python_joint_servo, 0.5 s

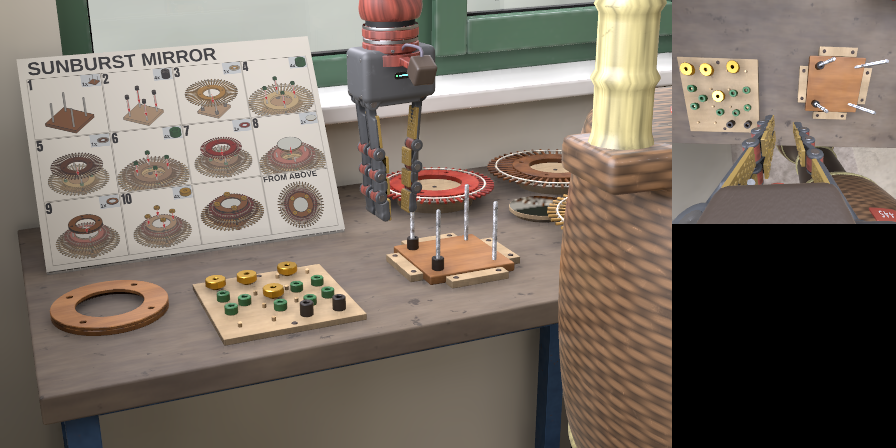R joints -35 10 45 105 -2 19 28, 378 245 126, 1 -1 -100, 17 -99 1, 28. Torso joints 320. Camera -647 569 474, 92 -23 -33, -25 -97 -3
arm.servo_j([-0.619, 0.180, 0.793, 1.840, -0.032, 0.326, 0.482])
arm.gripper.move(0.028)
torso.move(0.320)

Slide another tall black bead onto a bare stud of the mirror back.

arm.servo_j([-0.802, 0.335, 0.826, 1.718, -0.005, 0.255, 0.404])
